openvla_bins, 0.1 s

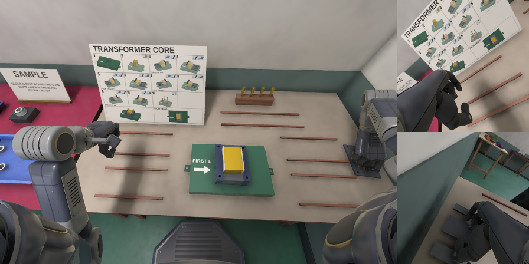R 620 108 638, 21 58 79, -14 82 -56, 27, tips 16 18 107, 16 76 107, 7 44 74, -10 40 66, -21 39 59. L -270 45 549, -1 57 82, 0 82 -57, 16, tips 17 -25 106, 17 -69 107, 6 -43 74, -10 -40 66, -21 -39 60. Base. Head 0 55. Camera 590, 0 -57 -82

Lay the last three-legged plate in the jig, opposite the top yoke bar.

128 129 128 128 128 128 74 128 128 128 128 128 128 128 128 128 128 128 128 128 128 128 128 128 128 128 128 128 43 128 128 128 128 128 128 128 128 128 128 128 128 128 128 128 128 128 128 128 128
